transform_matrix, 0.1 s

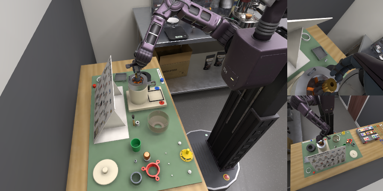R 518 -212 1045, 1 -1 -100, 14 -99 1, 30, tips 12 18 104, 20 61 105, 5 60 105, -8 33 56, -18 33 50. Base. Camera 595 539 1665, -10 -68 -73, -99 17 -2
matrix: 0.990 0.140 0.010 0.518 0.141 -0.990 -0.007 -0.212 0.009 0.008 -1.000 1.045; gripper: 0.030; thumb: 0.012 0.018 0.104; index: 0.020 0.061 0.105; middle: 0.005 0.060 0.105; ring: -0.008 0.033 0.056; little: -0.018 0.033 0.050
base: 0.000 0.000 0.000

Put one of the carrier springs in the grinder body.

matrix: 0.990 0.141 0.010 0.518 0.141 -0.990 -0.007 -0.211 0.009 0.009 -1.000 1.064
